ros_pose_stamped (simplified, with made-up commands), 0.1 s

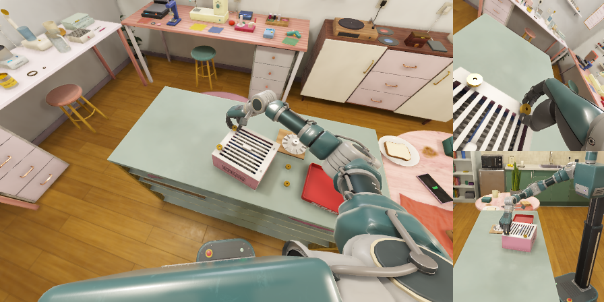R 620 -88 136, 1 1 -100, 64 77 1, 18, tips 15 27 124, 24 59 125, 7 61 125, -10 43 56, -22 42 51. Base. Head -5 58. Camera 122 -10 729, 53 -4 -85, -9 -100 0
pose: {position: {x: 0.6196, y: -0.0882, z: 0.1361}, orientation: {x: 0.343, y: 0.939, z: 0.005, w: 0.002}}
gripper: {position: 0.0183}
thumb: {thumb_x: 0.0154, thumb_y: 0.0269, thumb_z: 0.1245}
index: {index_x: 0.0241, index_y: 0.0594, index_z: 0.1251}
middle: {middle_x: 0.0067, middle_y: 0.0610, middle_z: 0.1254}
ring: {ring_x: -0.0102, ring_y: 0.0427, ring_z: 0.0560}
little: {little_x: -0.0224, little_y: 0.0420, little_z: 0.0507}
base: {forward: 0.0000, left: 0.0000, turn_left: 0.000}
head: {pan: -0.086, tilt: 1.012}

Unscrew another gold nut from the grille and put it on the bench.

pose: {position: {x: 0.6195, y: -0.0884, z: 0.1338}, orientation: {x: 0.153, y: 0.988, z: 0.001, w: 0.002}}
gripper: {position: 0.0035}
thumb: {thumb_x: 0.0138, thumb_y: 0.0348, thumb_z: 0.1229}
index: {index_x: 0.0236, index_y: 0.0567, index_z: 0.1245}
middle: {middle_x: 0.0057, middle_y: 0.0570, middle_z: 0.1244}
ring: {ring_x: -0.0102, ring_y: 0.0427, ring_z: 0.0570}
little: {little_x: -0.0214, little_y: 0.0410, little_z: 0.0517}
head: {pan: -0.084, tilt: 1.009}
